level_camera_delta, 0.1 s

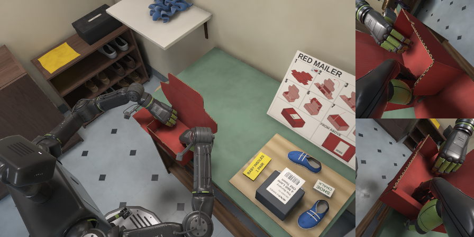R -111 1005 584, 11 99 0, -66 7 75, 51, tips 15 13 124, 21 77 125, 4 81 125, -13 81 121, -27 83 110. L -209 1006 739, 26 94 23, -70 1 72, 0, tips 22 -45 121, 18 -61 126, 4 -54 124, -12 -52 121, -27 -54 109. Base. Camera 1025, -14 79 60, 99 17 0

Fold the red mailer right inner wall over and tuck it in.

R501513498497500498506t500500500i500512501m500500500r500500500l500500500 L499506503501500503502t498506501i501496500m500495500r500493500l500494500 B500500500
